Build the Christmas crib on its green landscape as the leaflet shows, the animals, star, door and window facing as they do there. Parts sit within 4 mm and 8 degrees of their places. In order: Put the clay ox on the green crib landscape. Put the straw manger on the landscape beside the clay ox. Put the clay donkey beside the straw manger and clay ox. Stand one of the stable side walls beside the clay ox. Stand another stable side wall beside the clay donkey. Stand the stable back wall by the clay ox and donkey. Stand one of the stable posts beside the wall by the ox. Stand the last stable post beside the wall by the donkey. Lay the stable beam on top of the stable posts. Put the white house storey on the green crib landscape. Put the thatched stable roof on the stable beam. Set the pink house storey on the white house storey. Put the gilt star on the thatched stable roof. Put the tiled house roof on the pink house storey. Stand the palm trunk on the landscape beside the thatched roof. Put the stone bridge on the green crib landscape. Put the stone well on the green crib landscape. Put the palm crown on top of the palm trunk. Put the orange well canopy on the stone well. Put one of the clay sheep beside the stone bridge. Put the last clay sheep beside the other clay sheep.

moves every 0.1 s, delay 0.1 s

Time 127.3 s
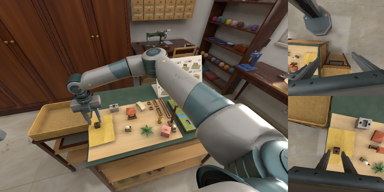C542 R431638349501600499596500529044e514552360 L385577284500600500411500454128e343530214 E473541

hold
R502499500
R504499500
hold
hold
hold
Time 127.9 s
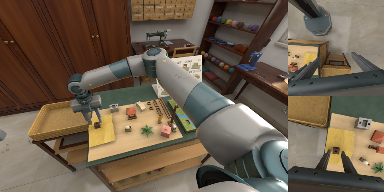C542 R432638349501600499596500529044e514552360 L385577284500600500411500454128e343530213 E473541

R501506500
R501513500500500501500
R501519499
R501519500
R501517499
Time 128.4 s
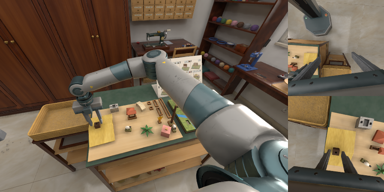C542 R432643349500600499596500529044e514556360 L385577284500600500411500454128e343530213 E473541

R501514499
hold
R501503500
hold
R502500499500500500474
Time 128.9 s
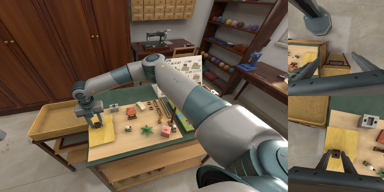C542 R432648349500600499596500529044e514558360 L385577284500600500411500454128e343530213 E473541

hold
hold
hold
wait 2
R502487500
R504473501
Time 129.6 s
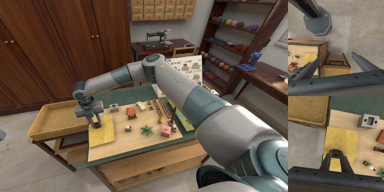C542 R432648349500600499596500529030e514558360 L385577284500600500411500454128e343530214 E473541

R510456503501498500500
R518446504500496500500
R527442507500493500500
R536444510500491500500
R544449512500489500500
